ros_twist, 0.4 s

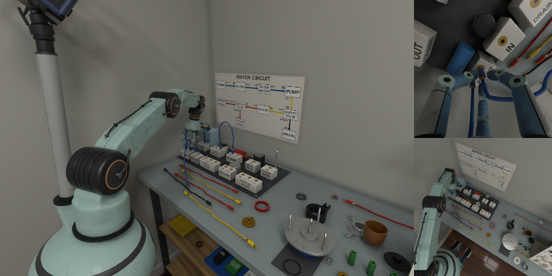R 544 334 88, -24 6 -97, -97 -9 23, 19, tips 0 -18 147, 15 9 147, -15 9 147. Base. Camera -154 -593 590, 62 69 -38, 73 -68 -5

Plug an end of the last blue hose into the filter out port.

twist: {linear: {x: 0.000, y: 0.000, z: 0.000}, angular: {x: 0.00, y: 0.00, z: 0.00}}
gripper: {position: 0.007}
thumb: {thumb_x: 0.000, thumb_y: 0.014, thumb_z: -0.001}
index: {index_x: -0.012, index_y: -0.008, index_z: 0.000}
middle: {middle_x: 0.012, middle_y: -0.007, middle_z: 0.000}
cmd_vel: {linear: {x: 0.000, y: 0.000}, angular: {z: 0.000}}
